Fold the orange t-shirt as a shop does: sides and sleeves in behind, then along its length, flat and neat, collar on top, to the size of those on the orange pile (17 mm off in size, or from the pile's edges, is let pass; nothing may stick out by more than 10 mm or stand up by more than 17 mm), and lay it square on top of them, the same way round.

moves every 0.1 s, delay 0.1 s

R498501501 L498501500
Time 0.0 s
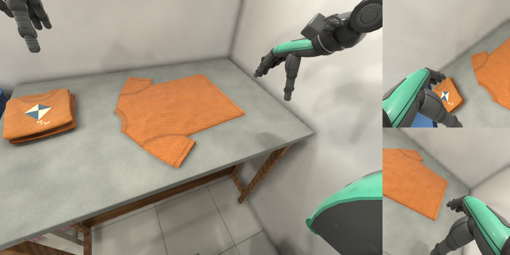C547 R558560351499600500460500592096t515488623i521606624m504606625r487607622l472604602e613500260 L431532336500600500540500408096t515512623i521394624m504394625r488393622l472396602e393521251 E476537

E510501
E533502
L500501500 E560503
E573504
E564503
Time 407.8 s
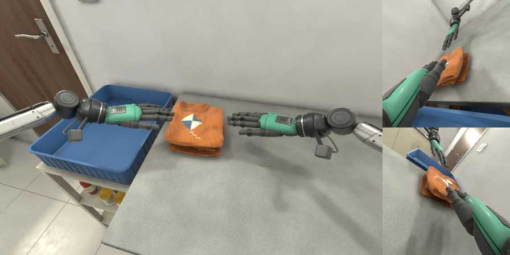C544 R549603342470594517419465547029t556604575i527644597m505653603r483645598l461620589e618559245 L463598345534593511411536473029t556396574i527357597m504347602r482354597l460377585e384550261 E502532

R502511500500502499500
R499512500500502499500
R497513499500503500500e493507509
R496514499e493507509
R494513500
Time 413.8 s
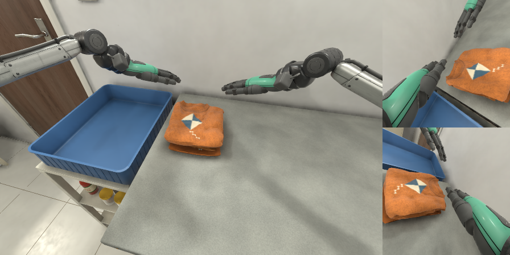C544 R540580358489599502440492580030t556604575i527644597m505653602r483645598l461621588e606549268 L470576367508600498426505433029t556396574i527357597m504347602r482354597l460377585e401533281 E502532

R487490514495506499500 L509494508496495501500
R488490513495505499500 L509495507496495501500
R489491511495505499500 L508496505496495500500e525495514
R490493510496505500500 L508496504497496500500
R491495508497504500500 L506497503497496500500
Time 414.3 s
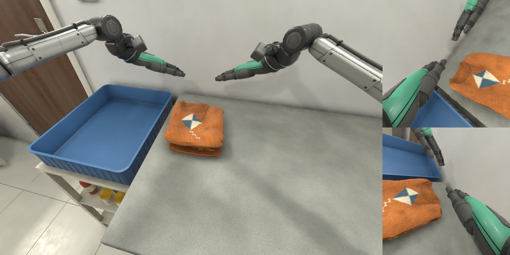C544 R534575366490599493448501586030t556604575i527644597m505653602r483645598l461621588e596545278 L475574372507599491433498426029t556396574i527357597m504347602r482354597l460377585e409529286 E502532

R493496506497503500500 L506499502497497500500
R496498502
hold
hold
hold
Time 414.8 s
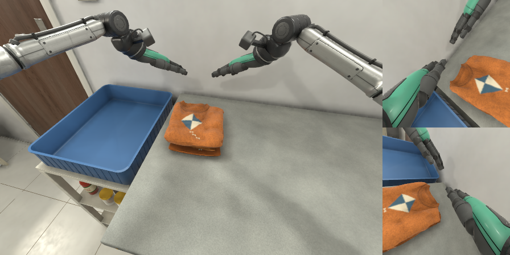C544 R531573368490599489451504587030t556604575i527644597m505653602r483645598l461621588e593544280 L477573374508599488435495424029t556396574i527357597m504347602r482354597l460377585e412529288 E502532

R502499494501501500500 L497499494502499500500
R504498489502501500500 L495497490503499500500
R506496483504501500500e510500494 L493495485503499500500
R507495480505501500500 L491495481504499499500
R508494478505502500500 L490495479505499499500
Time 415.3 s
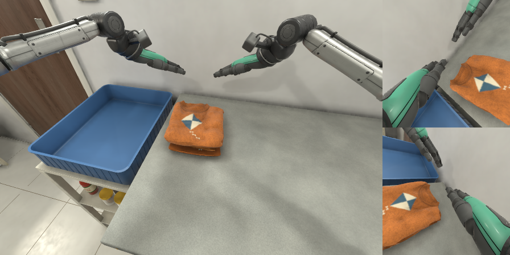C544 R533572364490599494453501588030t556604575i527644597m505653602r483645598l461621588e600544275 L475572369508599492436499423029t556396574i527357597m504347602r482354597l460377585e404528283 E502532

R509493476505502500500 L488494478505498499500
R510493473505502500500 L487493476505498499500
R510493472505502500500 L487493474505498499500
R510493471505502500500 L487493473505498498500
R510493471506502500500 L487493473505498498500e483500482
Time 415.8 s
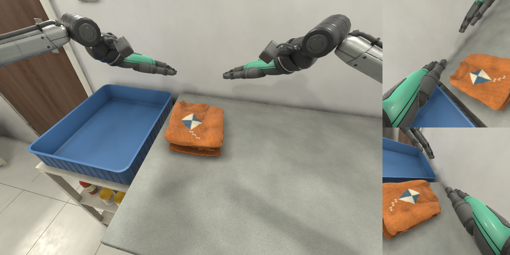C544 R538568351490599504456492589030t556604575i527644597m505653602r483645598l461621588e612544263 L468568358510599502439508421029t556396574i527357597m504347602r482354597l460377585e390528271 E502532

R511493472506502500500 L487493474506499499500
R511493472505502500500 L488493474506499499500
R510494473505502500500 L488494475505498499500
R508494475505502500500 L488494477504498499500
R508495477504502500500 L489494479504499499500
